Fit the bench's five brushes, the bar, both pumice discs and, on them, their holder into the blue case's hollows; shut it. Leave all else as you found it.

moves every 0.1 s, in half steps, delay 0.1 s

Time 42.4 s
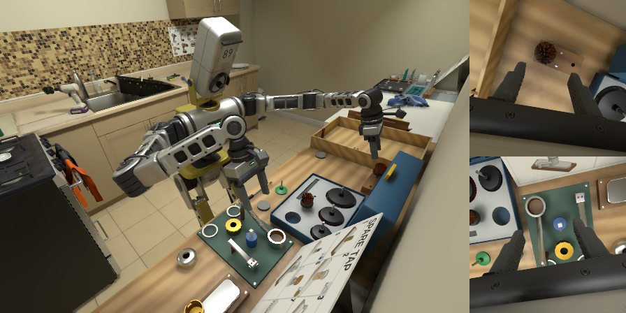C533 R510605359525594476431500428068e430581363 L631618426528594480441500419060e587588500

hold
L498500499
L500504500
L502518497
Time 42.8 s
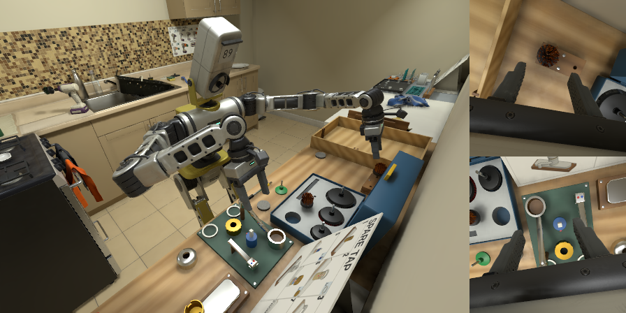C533 R510605359525594476431500428068e430581363 L632618426528594480442500419060e587588499

L507534493
L512548489
L514556486
L514556486e498516489
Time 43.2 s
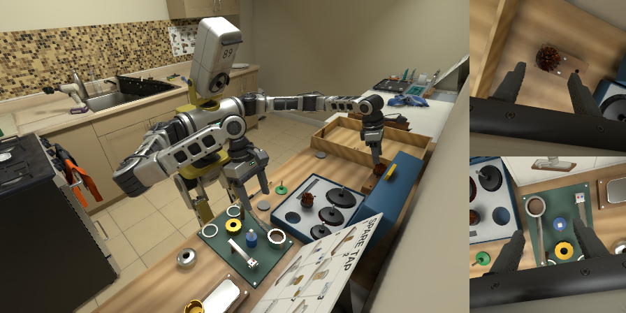C533 R510605359525594476431500428068e430581363 L634626425528594480442500418060e587592498

L515552488e498514489
L513542492e497512493
L509532494
L505516496
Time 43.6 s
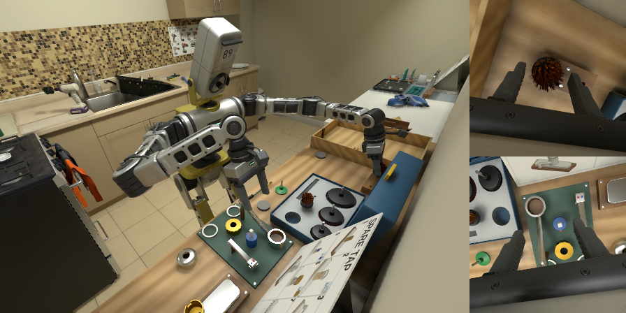C533 R510605359525594476431500428068e430582363 L637637422528594480442500419060e587595495

hold
L500500500
L502500501500500500460
L502500501500500500460
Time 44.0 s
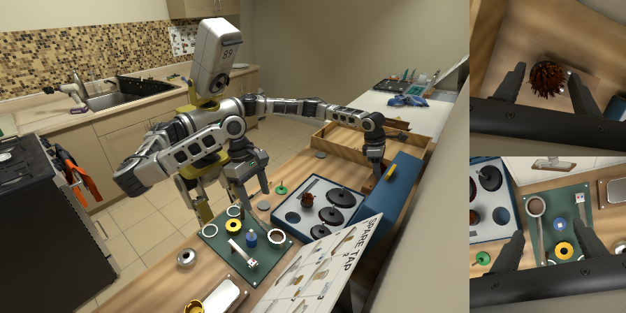C533 R510605359525594476431500427068e430582363 L637638422528594480442500419055e587595495

L500500500500500500460
L500500500500500500490
L500500500500500500490
L500500500500500500490
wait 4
L500480500
L496458499
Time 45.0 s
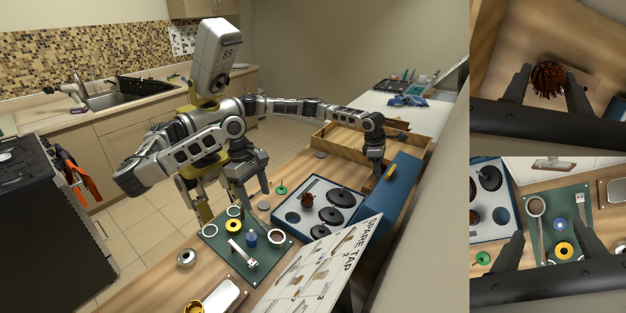C533 R510605359525594476431500428068e430582363 L637638422528594480442500419046e587595495

L480440494500506500500
L463434487500514500500
L437444480500518500500
L415464473500520500500
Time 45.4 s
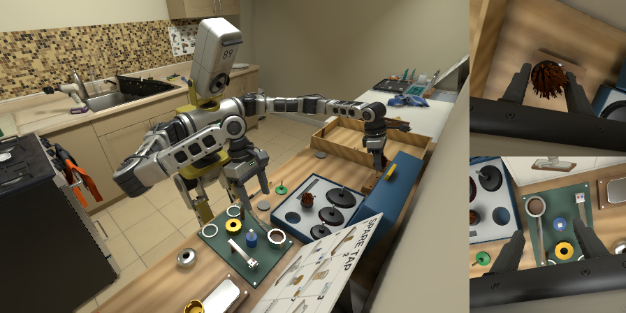C533 R510605359525594476431500428068e430582363 L632625420527594478436500423046e587590496

L403484469500520500500
L401494468502518501500e498498496
L400498470501518503500e499498490
L399498467499520502500e497498486
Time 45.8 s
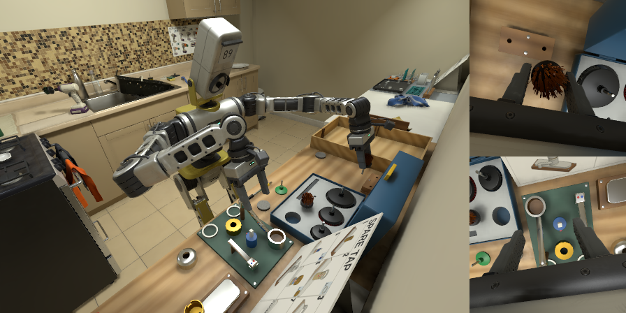C533 R510605359525594476431500427068e430581363 L611621413524594475426501433046e587590495

L398502469500520500500
L400504470500518500500
L401508468501518503500
L403512469501518503500
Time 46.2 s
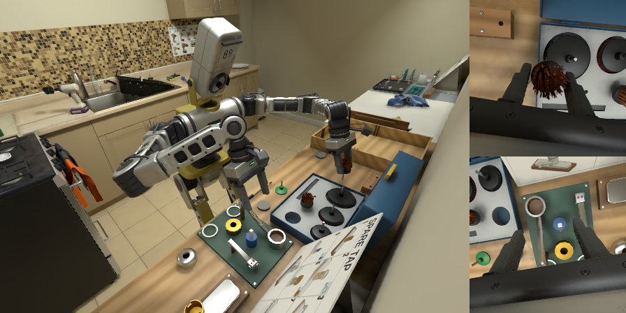C533 R510605359525594476431500428068e430581363 L591622407520594472418501443046e586590492

L411522472500520500500
L420530476500518500500
L444534482500514500500
L469530489500510500500
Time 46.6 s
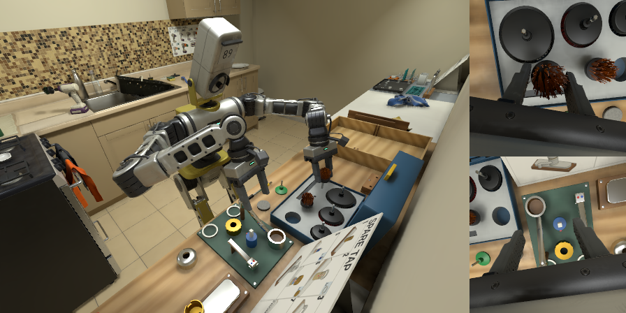C533 R510605359525594476431500428068e430581363 L571626401516594470411500455046e584593484

L488518497
L496506499
hold
hold
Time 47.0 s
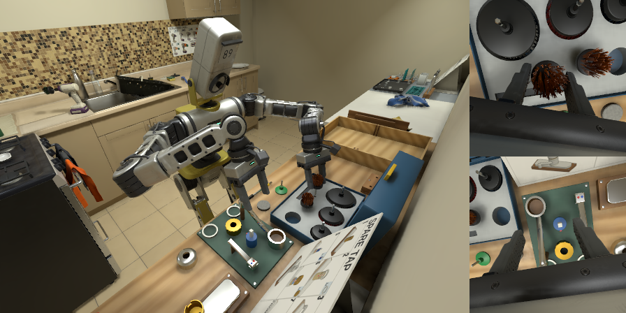C533 R510605359525594476431500427068e430581363 L567630400514594469409500458046e583595483

L499506497
L499512494e500500500
L499516497
L500514500
hold
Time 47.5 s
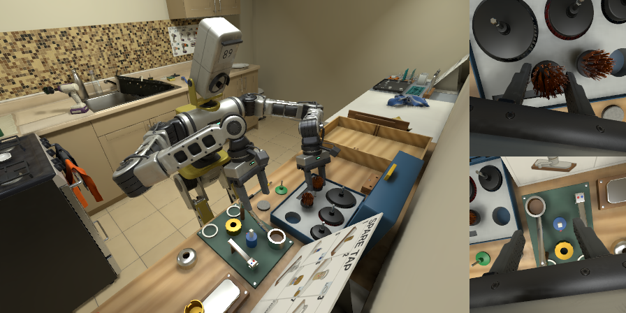C533 R510605359525594476431500428068e430581363 L567633399514594469409500458046e583595483

hold
hold
L500510500
L500520500
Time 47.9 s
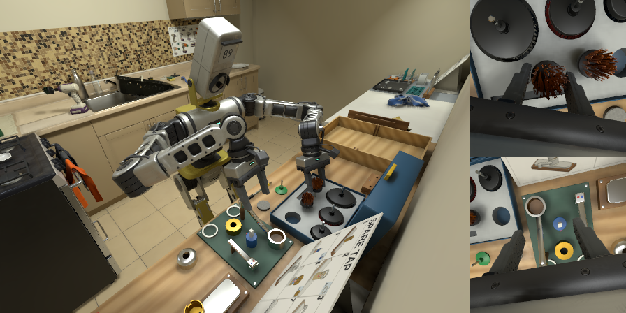C533 R510605359525594476431500428068e430581363 L567634399514594469409500458046e583596483

L500524500
L500520500
L500512500
hold
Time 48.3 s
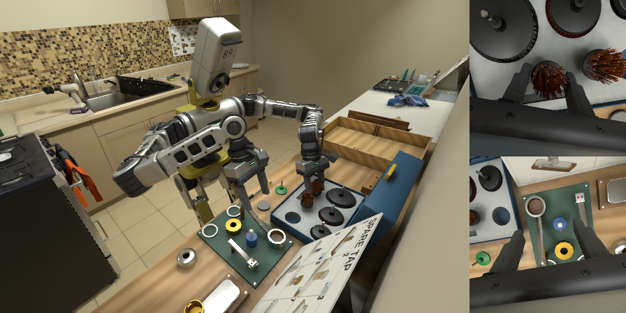C533 R510605359525594476431500428068e430581363 L567638399514594469409500458046e583598483

hold
hold
L500500500500500500510
L500500500500500500507
hold
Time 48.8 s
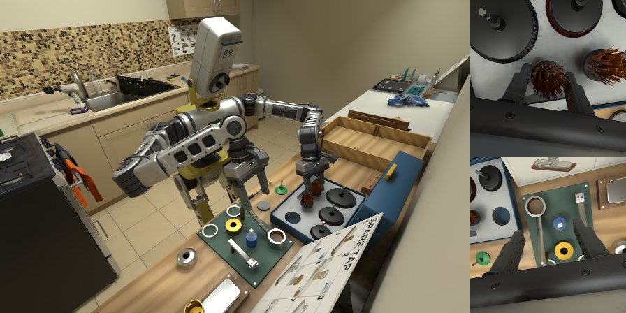C533 R510605359525594476431500428068e430581363 L567639399514594469409500458056e583598483

hold
L500490500
L499470502
L496452507500504500500
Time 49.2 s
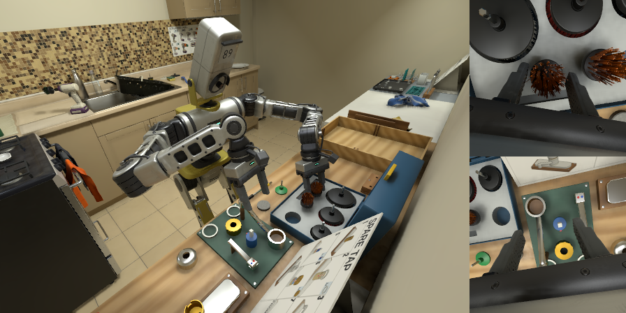C533 R510605359525594476431500428068e430581363 L567637399514594469409500458053e583597483

L492440509500510500500
L482450512502518501500
L469474518503526499500
L461492522503532499500
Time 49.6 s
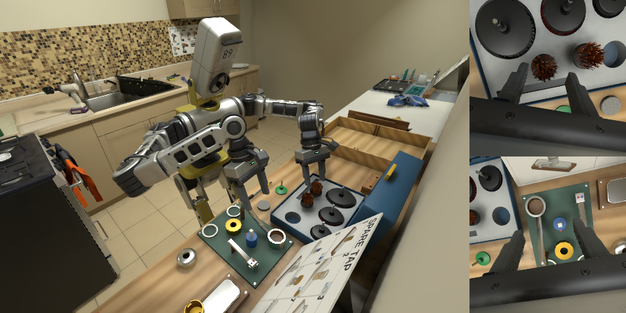C533 R510605359525594476431500428068e430581363 L565627401512594468406500466053e584594484

L457496525503534499500e506492516
L456500526503534499500e504494512
L456500526503534499500
L455500525503534499500
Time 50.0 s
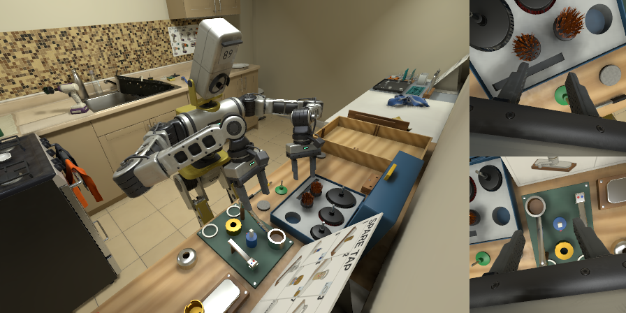C533 R510605359525594476431500427068e430581363 L554626407504595468400502493053e585593487

L455500525503534499500
L456500526503534499487
L456502526503534502500
L456502526503534502496
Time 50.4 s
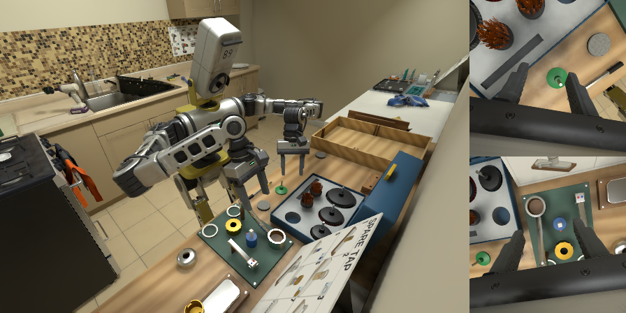C533 R510605359525594476431500427068e430581363 L546626412497595470401502516041e585593487

L456502526503534499500
L456504526503534499497
L457506525503534499500
L460510524503534499500
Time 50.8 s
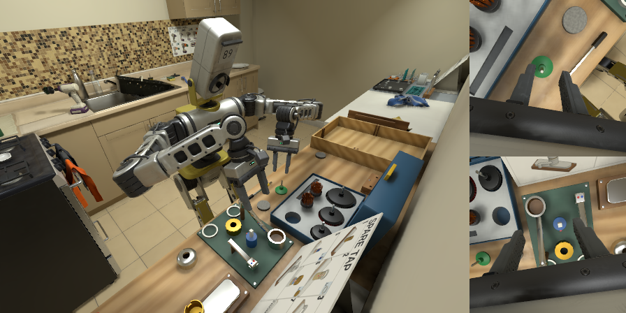C533 R510605359525594476431500428068e430581363 L536626418489596473409501541034e585594487

L463512523503534499500
L467520521503534499496
L472528517503534499500
L480530513502528501500
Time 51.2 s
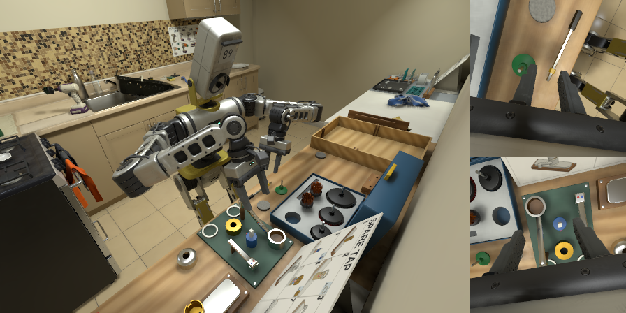C533 R510605359525594476431500428068e430581363 L528629423484596479423501564030e584596486

L486526510502520501500
L491516506502512501500
L496506502500506500500
L500502500500502500497
